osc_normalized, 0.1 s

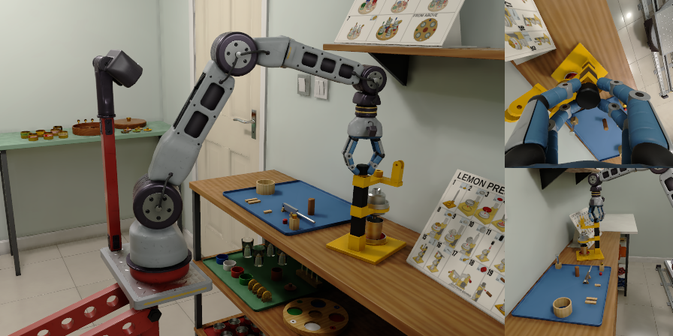R 854 -170 1083, 0 -1 -100, -89 45 0, 22, tips 18 -18 147, 18 20 146, -18 20 146, -18 -19 147. Base. Camera -102 -1180 1449, 49 83 -26, 86 -50 1

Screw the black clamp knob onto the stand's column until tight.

[0.000, 0.000, 0.000, 0.001, 0.000, -0.048, 0.77, 0.000, 0.009, 0.000, 0.000, -0.012, 0.000, 0.000, -0.012, 0.000, 0.000, 0.013, 0.000, 0.000, 0.000, 0.000]
